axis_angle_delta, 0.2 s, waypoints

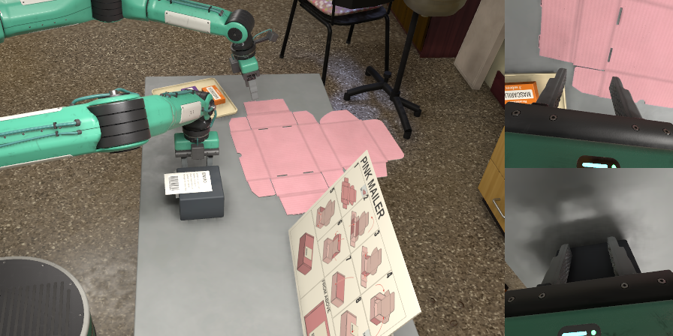R 642 -11 832, -1 -14 -99, 100 -5 -1, 50. L 836 245 921, 21 0 -98, 5 -100 0, 60. Base. Camera 513 -1128 1847, 18 73 -66, 98 -20 5

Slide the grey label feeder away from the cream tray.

right position: -0.1 -0.9 0.0; rotation: -0.96 -0.08 -0.28 0.1
left position: 0.0 0.0 0.0
base: 0.0 0.0 0.0
